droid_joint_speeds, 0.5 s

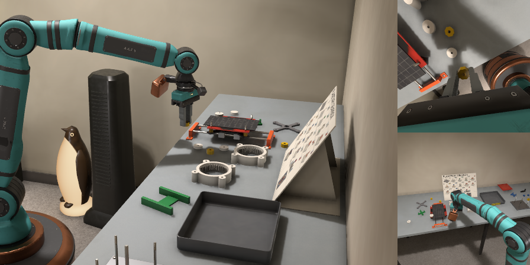R joints 6 7 97 1 75 -138, 725 -70 109, 1 1 -100, -74 -67 -1, 24. Base. Camera 358 -1676 687, 23 91 -35, 97 -24 2

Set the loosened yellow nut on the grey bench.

[0.02, 0.05, 0.23, -0.02, -0.28, 0.22, 0.83, 0.000, 0.000, 0.000]
